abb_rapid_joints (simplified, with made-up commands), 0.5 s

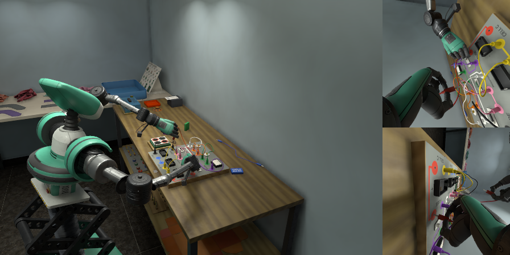R joints 84 84 -78 99 139 -42 -129, 584 -334 859, 76 11 -64, -14 99 0, 0, tips 18 35 106, 19 55 109, 6 45 62, -10 43 55, -22 42 51. L joints 132 6 -104 91 64 -42 6, 578 -186 1000, 75 7 -66, -9 100 0, 1, tips 19 -35 106, 20 -56 108, 6 -46 62, -10 -44 55, -22 -42 51. Torso joints 149. Base. Camera -282 -1261 1667, 61 68 -41, 74 -67 0
T_ROB_R: MoveAbsJ [84.5,84.3,-78.0,98.8,138.6,-42.3,-128.8], v10, fine, tool0;
T_ROB_R: g_MoveTo 0.2;
T_ROB_R: Set_thumb [17.6,34.7,106.1];
T_ROB_R: Set_index [18.6,54.9,108.6];
T_ROB_R: Set_middle [6.4,44.8,62.3];
T_ROB_R: Set_ring [-10.1,43.4,55.4];
T_ROB_R: Set_little [-21.9,41.6,50.9];
T_ROB_L: MoveAbsJ [132.0,5.6,-104.0,90.8,63.6,-42.1,6.5], v10, fine, tool0;
T_ROB_L: g_MoveTo 1.0;
T_ROB_L: Set_thumb [18.8,-34.9,106.0];
T_ROB_L: Set_index [19.8,-56.2,107.7];
T_ROB_L: Set_middle [6.2,-45.7,62.0];
T_ROB_L: Set_ring [-10.0,-43.5,55.5];
T_ROB_L: Set_little [-21.9,-42.0,50.6];
Set_torso [148.7];
Set_base [0.0,0.0,0.0];

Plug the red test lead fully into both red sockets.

T_ROB_R: MoveAbsJ [83.7,86.1,-78.0,100.2,139.9,-42.0,-130.3], v20, fine, tool0;
T_ROB_R: Set_thumb [20.6,52.7,96.0];
T_ROB_R: Set_index [23.6,36.0,94.7];
T_ROB_R: Set_middle [6.4,44.8,62.2];
T_ROB_R: Set_ring [-10.2,43.7,55.2];
T_ROB_R: Set_little [-21.5,41.6,50.9];
T_ROB_L: MoveAbsJ [132.1,5.5,-104.0,90.7,63.7,-42.2,6.4], v10, fine, tool0;
T_ROB_L: g_MoveTo 0.4;
T_ROB_L: Set_thumb [19.7,-42.7,102.1];
T_ROB_L: Set_index [20.6,-48.5,103.7];
T_ROB_L: Set_middle [6.3,-45.7,61.9];
T_ROB_L: Set_ring [-10.3,-43.1,54.9];
T_ROB_L: Set_little [-22.2,-41.9,51.1];
Set_base [0.0,0.1,0.0];
